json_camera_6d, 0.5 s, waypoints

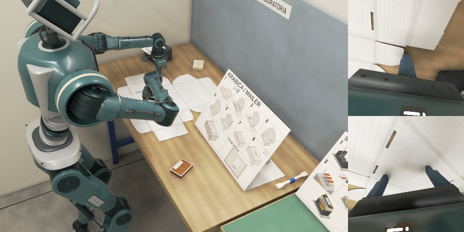R -78 -47 1778, 8 54 84, -96 -20 22, 100. L -80 -218 1974, -1 74 67, -38 -62 68, 0. Base. Camera 1136, 1 -76 -65
{"right": {"position": [-0.078, -0.047, 1.778], "rotation": [-0.283, 0.816, -0.504, -0.956, -0.197, 0.219], "gripper": 0.100}, "left": {"position": [-0.080, -0.218, 1.974], "rotation": [-0.924, 0.251, -0.290, -0.383, -0.620, 0.685], "gripper": 0.000}, "base": [0.000, 0.000, 0.000]}

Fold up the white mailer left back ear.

{"right": {"position": [-0.078, -0.040, 1.785], "rotation": [-0.291, 0.815, -0.501, -0.953, -0.200, 0.227], "gripper": 0.100}, "left": {"position": [-0.060, -0.230, 1.911], "rotation": [-0.923, 0.308, -0.233, -0.377, -0.586, 0.717], "gripper": 0.000}, "base": [0.000, 0.000, -0.001]}
